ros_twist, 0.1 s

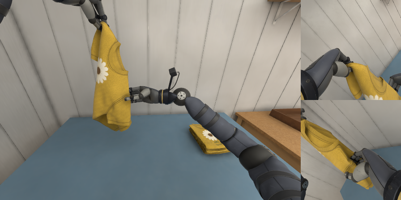R 573 52 357, -34 94 -9, 94 34 0, 33, tips 15 23 124, 21 71 125, 4 71 125, -13 71 122, -28 73 109. L 613 108 593, 49 -28 -82, -72 40 -57, 0, tips 11 -44 123, 22 -47 125, 4 -54 129, -12 -47 122, -28 -88 110. Base. Head -5 25. Camera 142 -8 539, 90 -8 -42, -9 -100 0

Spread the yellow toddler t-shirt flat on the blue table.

right_twist: {linear: {x: -0.023, y: -0.013, z: 0.002}, angular: {x: 0.00, y: 0.00, z: 0.00}}
right_gripper: {position: 0.033}
right_thumb: {thumb_x: 0.000, thumb_y: 0.000, thumb_z: 0.000}
right_index: {index_x: 0.000, index_y: 0.000, index_z: 0.000}
right_middle: {middle_x: 0.000, middle_y: 0.000, middle_z: 0.000}
right_ring: {ring_x: 0.000, ring_y: 0.000, ring_z: 0.000}
right_little: {little_x: 0.000, little_y: 0.000, little_z: 0.000}
left_twist: {linear: {x: 0.000, y: 0.000, z: 0.000}, angular: {x: 0.00, y: 0.00, z: 0.00}}
left_gripper: {position: 0.000}
left_thumb: {thumb_x: 0.000, thumb_y: 0.000, thumb_z: 0.000}
left_index: {index_x: 0.000, index_y: 0.000, index_z: 0.000}
left_middle: {middle_x: 0.000, middle_y: 0.000, middle_z: 0.000}
left_ring: {ring_x: 0.000, ring_y: 0.000, ring_z: 0.000}
left_little: {little_x: 0.000, little_y: 0.000, little_z: 0.000}
cmd_vel: {linear: {x: 0.000, y: 0.000}, angular: {z: 0.00}}
head: {pan: 0.00, tilt: 0.00}
